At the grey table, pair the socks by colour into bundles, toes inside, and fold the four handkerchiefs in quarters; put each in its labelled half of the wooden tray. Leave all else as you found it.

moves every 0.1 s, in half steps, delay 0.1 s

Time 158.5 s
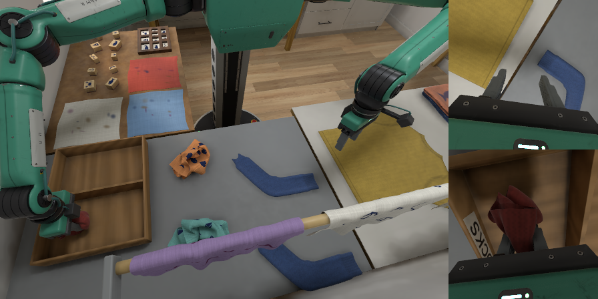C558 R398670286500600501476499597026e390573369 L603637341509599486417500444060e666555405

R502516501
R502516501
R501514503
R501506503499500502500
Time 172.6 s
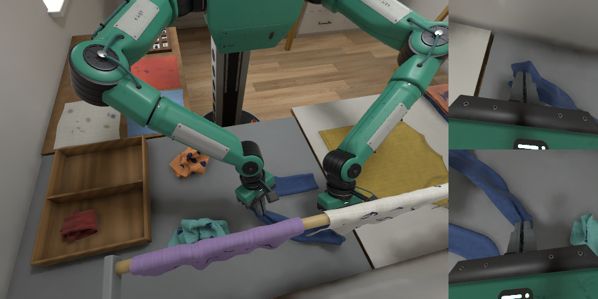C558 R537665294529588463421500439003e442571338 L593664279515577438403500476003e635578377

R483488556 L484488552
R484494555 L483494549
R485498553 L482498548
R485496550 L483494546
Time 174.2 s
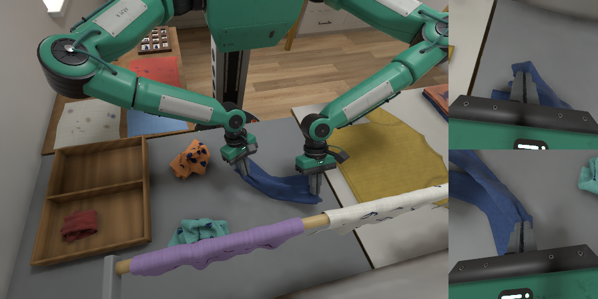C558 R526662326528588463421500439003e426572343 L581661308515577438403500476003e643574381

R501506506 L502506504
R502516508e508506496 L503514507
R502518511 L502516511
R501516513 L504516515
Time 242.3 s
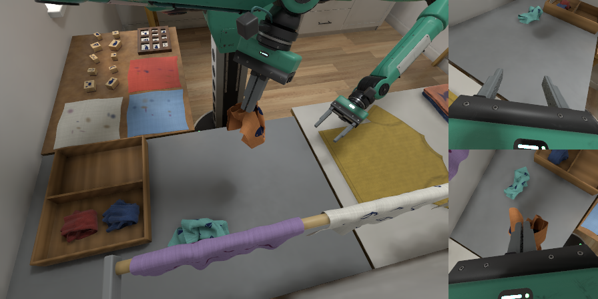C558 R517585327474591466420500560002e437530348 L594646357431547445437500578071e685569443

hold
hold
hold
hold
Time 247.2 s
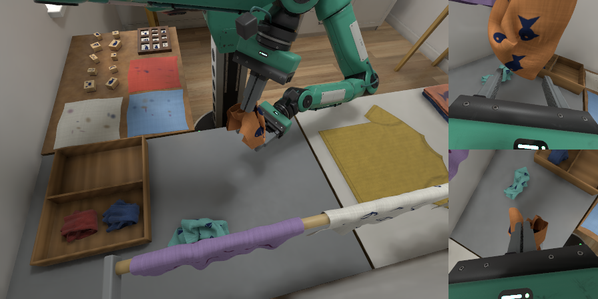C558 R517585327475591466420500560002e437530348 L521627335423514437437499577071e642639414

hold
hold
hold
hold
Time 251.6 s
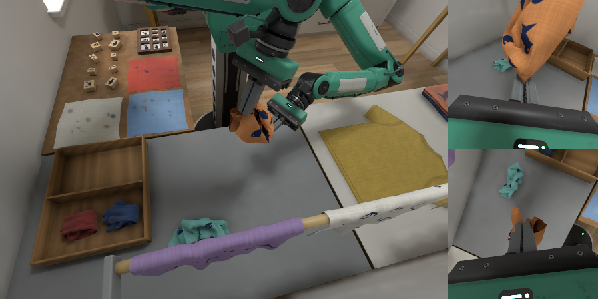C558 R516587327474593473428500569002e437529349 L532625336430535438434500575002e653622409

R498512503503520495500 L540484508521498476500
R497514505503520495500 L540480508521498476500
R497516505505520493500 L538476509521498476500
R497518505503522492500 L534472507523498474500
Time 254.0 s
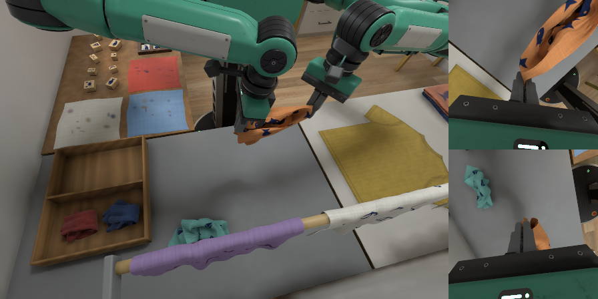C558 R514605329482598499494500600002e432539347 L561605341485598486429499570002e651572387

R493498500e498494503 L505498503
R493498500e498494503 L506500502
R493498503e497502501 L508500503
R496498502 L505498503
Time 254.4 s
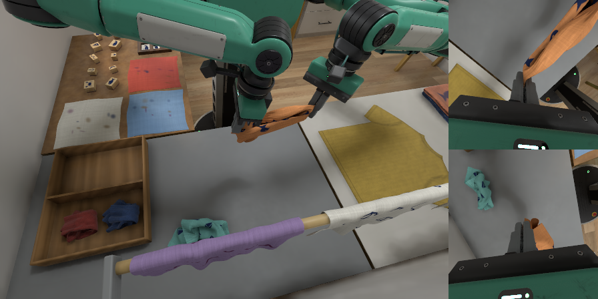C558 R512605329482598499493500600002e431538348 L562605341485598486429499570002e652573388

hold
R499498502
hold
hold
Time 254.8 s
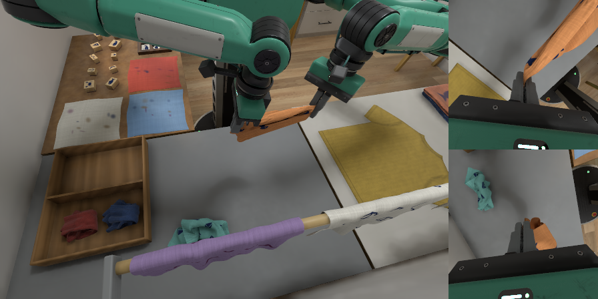C558 R512605329482598499494500600002e430538348 L563605342485598486429499570002e652573388

hold
hold
R501498503
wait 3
R504498505500500500511 L496496502
R507498505500500500534 L494496501
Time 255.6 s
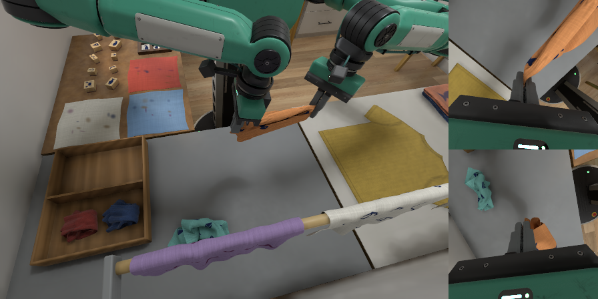C558 R512605329482598499494500600002e430538348 L563605342485598486429499570002e652573388

R503496502 L494494501
R501494503 L494494501
R499494502 L496494502
hold
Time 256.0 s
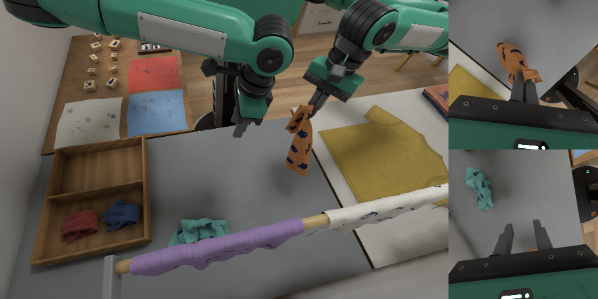C558 R513604329482598499493500600036e431538348 L561604341485598486429499570002e651572387

hold
R501498503
hold
hold
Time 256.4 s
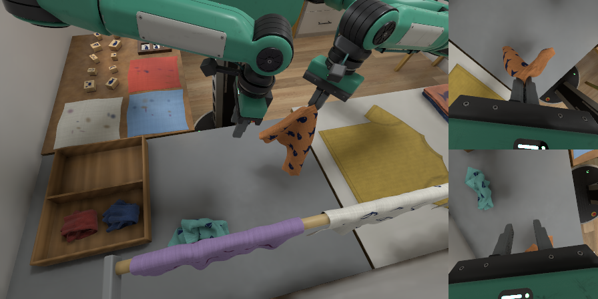C558 R513604329482598499494500600036e431538348 L561604341485598486429499570002e651572387

R483498500500502486505 L494488501
R465500498500504471509 L489478498
R456502497499504466500 L482474498
R458502498499502466504 L482474498
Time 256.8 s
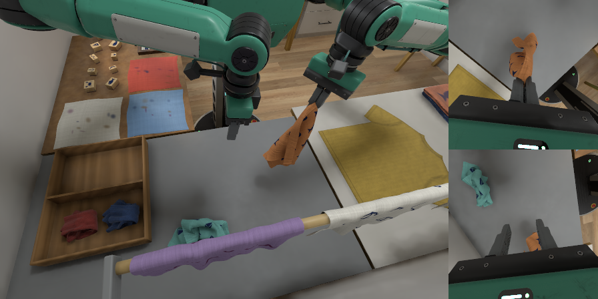C558 R509604328493600500495500600045e422541351 L561602341485598486429499570002e650571386

R465502498501502467500 L486474495
R470504498501502467503 L489474495
R470506498501502467500 L489474495
R468510500501502467503 L486474495
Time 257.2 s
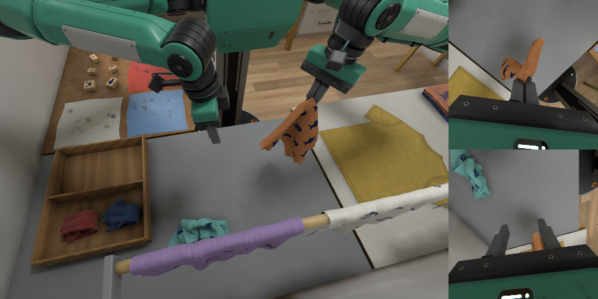C558 R500605327522597501497500600052e403551360 L557596339485598486429499570002e646568384

R468516500498502467500 L483472496
R468524500499502466503 L483468496
R467532502501502467500 L483468496
R470536501500502468500 L483470496
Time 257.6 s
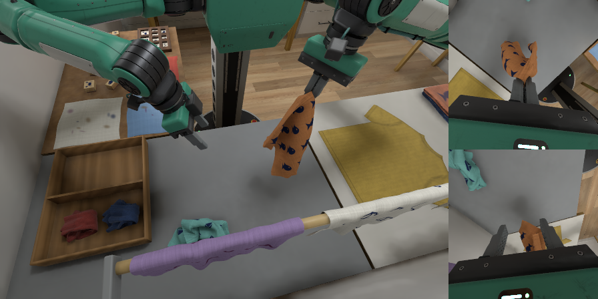C558 R492610326547588501499500600058e388561373 L553589337485598486429499570002e642564381

R476538503498502467500 L486472495
R481538504499502466500 L486474495
R487536505499502466500 L488480496
R493534507498502467500 L489484498
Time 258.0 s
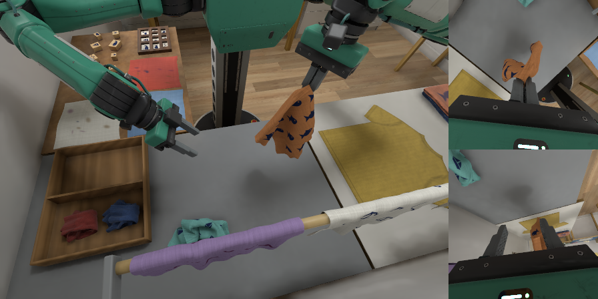C558 R487618326568573500500500600058e379570385 L549584336485598486429499570002e638560379

R497530508498502467500 L493486500
R500528507498502467500 L494488501
R501526506498502467500 L496490499
R500524507498500467500 L496490499
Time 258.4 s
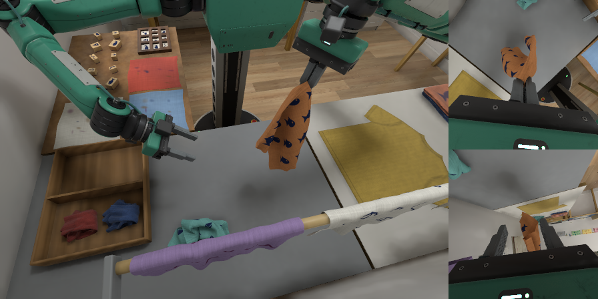C558 R486626327585553499502500600058e375575392 L547581335485598486429499570002e636558378

R500524507498500467500 L496492499
R501524506497502469500 L497496501
R501512503498502482500 L499498502
R502500504499500494500
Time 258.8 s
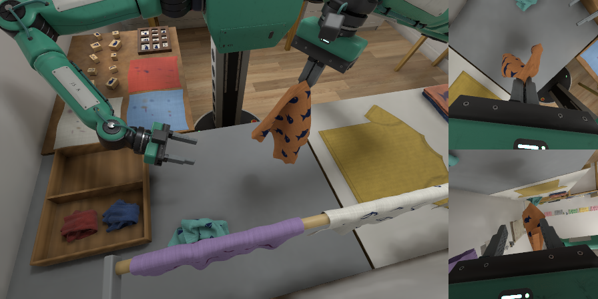C558 R486631328594534498503500600058e374579394 L546580334485598486429499570002e634557377

hold
R502498504
hold
hold
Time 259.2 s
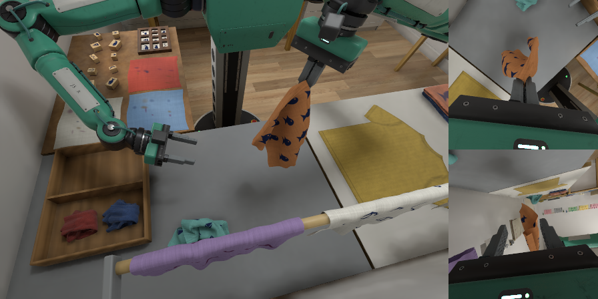C558 R486631328595531497503500600058e374579394 L546580334485598486429499570002e634557377

R502498501
hold
R503496502
hold
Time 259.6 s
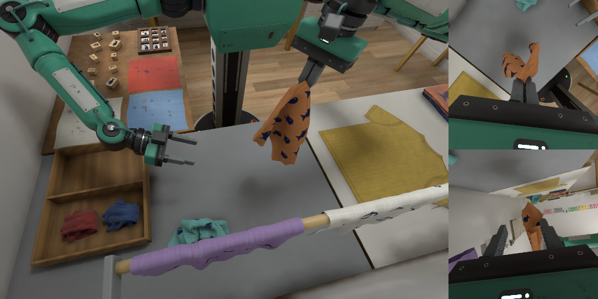C558 R486631328595531497503500600058e374579394 L546580334485598486429499570002e634557377

hold
hold
hold
hold
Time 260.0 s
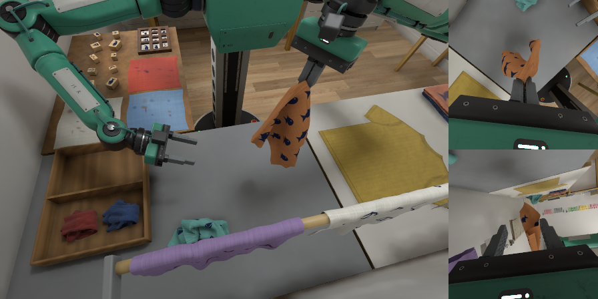C558 R486631328595531497503500600058e374579394 L546580334485598486429499570002e634557377

hold
hold
hold
hold
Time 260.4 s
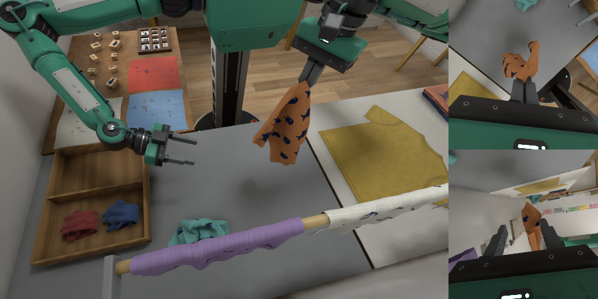C558 R486631328595531497503500600058e374579394 L546580334485598486429499570002e634557377

hold
hold
hold
hold
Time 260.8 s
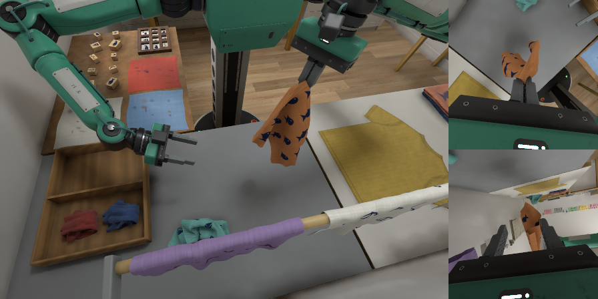C558 R486631328595531497503500600058e374579394 L546580334485598486429499570002e634557377

hold
hold
hold
hold
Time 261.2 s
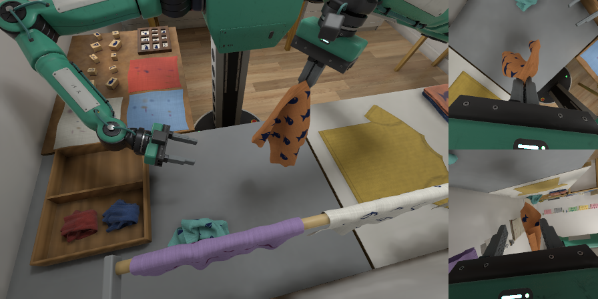C558 R486631328595531497503500600058e374579394 L546580334485598486429499570002e634557377

hold
hold
hold
hold
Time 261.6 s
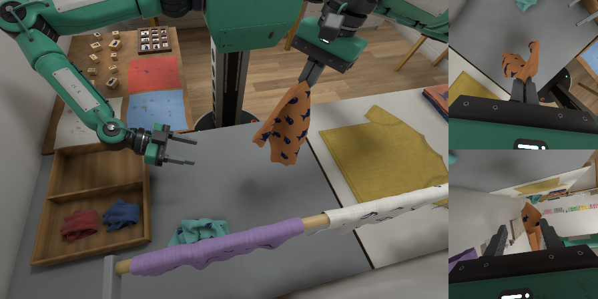C558 R486631328595531497503500600058e374579394 L546580334485598486429499570002e634557377

hold
hold
hold
hold
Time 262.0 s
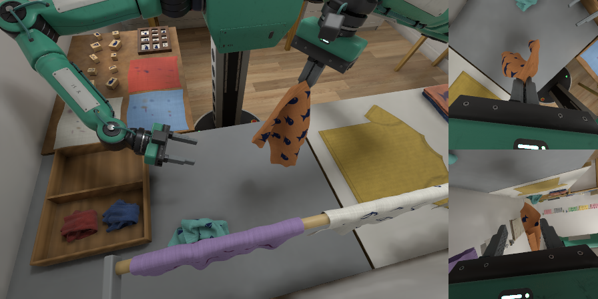C558 R486631328595531497503500600058e374579394 L546580334485598486429499570002e634557377

hold
hold
hold
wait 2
R526486501500490493500e514502469
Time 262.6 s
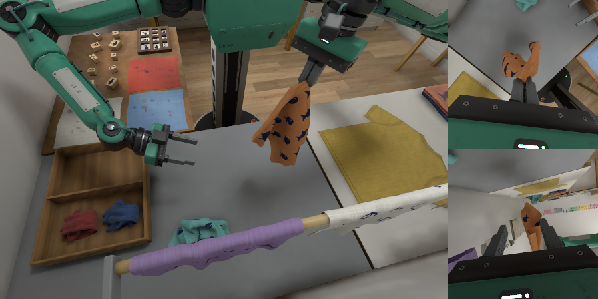C558 R486631328595531497503500600058e374579394 L546580334485598486429499570002e634557377

R552474499500480486500
R563472497500478486500
R562472499500478486497
R559470502500478486497
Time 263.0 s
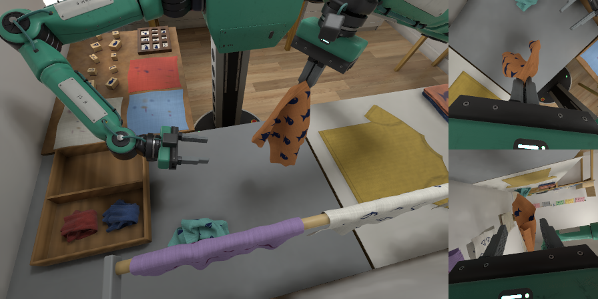C558 R496627327597522511489500599056e379581385 L546580334485598486429499570002e634557377

R555472501502480487500
R533482501501486491500
hold
R501498503500500500500
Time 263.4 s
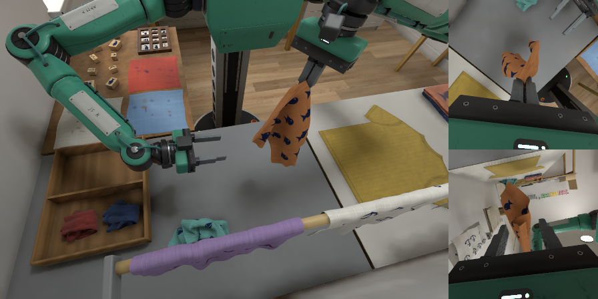C558 R505622327596514524476500597055e386585375 L546580334485598486429499570002e634557377

hold
hold
hold
hold
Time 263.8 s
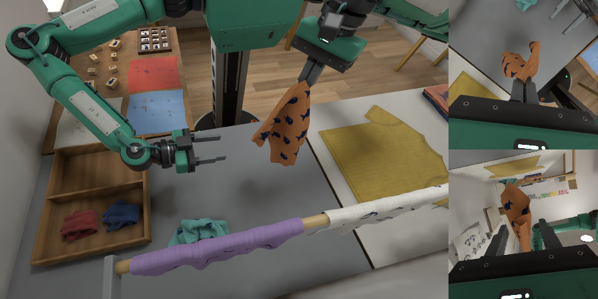C558 R505622327596514523476500597055e386585375 L546580334485598486429499570002e634557377

hold
hold
hold
hold
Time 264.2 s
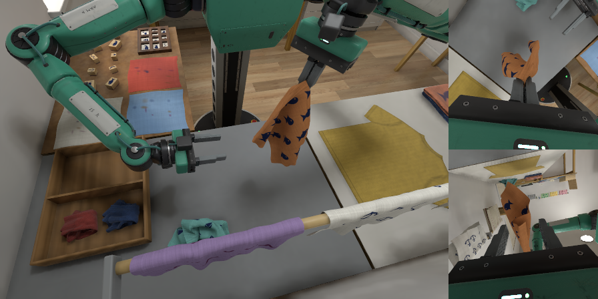C558 R505622327596514523476500597055e386585375 L546580334485598486429499570002e634557377

hold
hold
hold
hold
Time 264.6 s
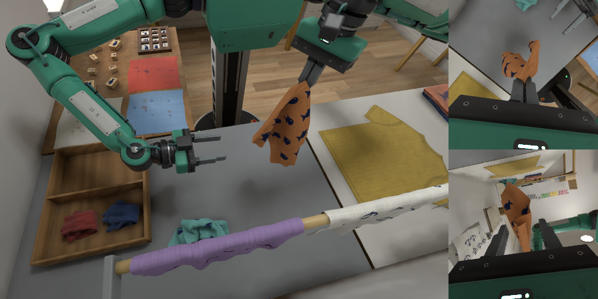C558 R505622327596514523476500597055e386585375 L546580334485598486429499570002e634557377

hold
hold
hold
R502494501 L499498509500488500500
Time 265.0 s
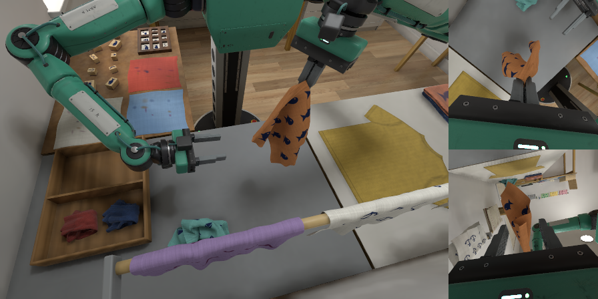C558 R505622327596514523476500597055e386585375 L546580334485598486429499570002e634557377

R503492499501500498496 L498498513500476500500
R503492499 L497498515500474500500e493482500
R503494499499500497500 L495498514500474500500e493482500
R501492498 L495496514500474500500e494492498
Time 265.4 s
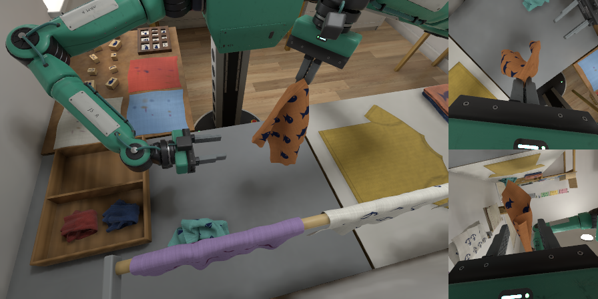C558 R505621327596513523476500597051e387585374 L545580336488598483418499557002e634555377

R502492497501500498496 L497498515500474500500e492496497
R504492498 L497498515500474500500e491488499
R503492499 L495498514500474500500e489488498
R503492499498500499500 L495498514500474500500
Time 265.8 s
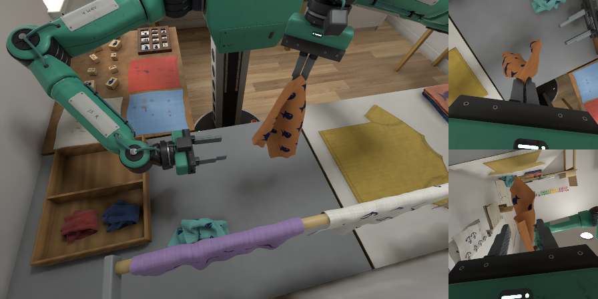C558 R506620326596512524476499597047e387585374 L543580339492598481408500539002e633553377

R501494498499500497496 L495498514500474500500
R501494498 L495498514500474500500
R504494498 L496498512500474500500
R506494499 L496498512500474500500
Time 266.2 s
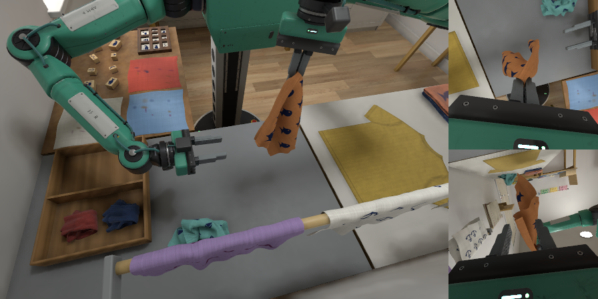C558 R506619325597510524476500597043e387585374 L542580341496598480402500520002e631550377

R504494501500500500497 L496498512500474500500
R507492500 L495498514500474500500
R507492500 L495498514500474500500
R509494501 L495498511500474500500e491474503
